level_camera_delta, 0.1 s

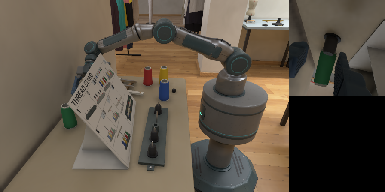R -296 491 841, -10 64 -76, 99 -1 -14, 46. Base. Camera 558, -1 51 86, 100 2 0

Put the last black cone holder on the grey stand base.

R497521472500500501500 B500500500
